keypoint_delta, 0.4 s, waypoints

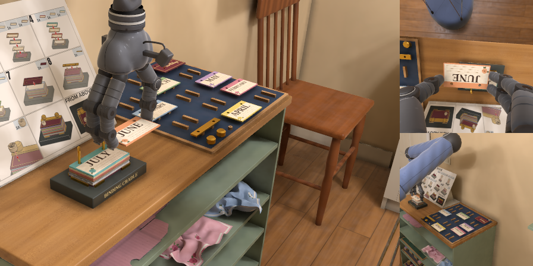R -99 440 861, 1 100 0, -52 0 -85, 95, tips 0 -60 177, 15 58 178, -15 58 178. Camera 1346, 3 46 89, 100 -7 0

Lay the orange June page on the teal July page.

R472506462491500486507498511t500508500i500493500m500493500
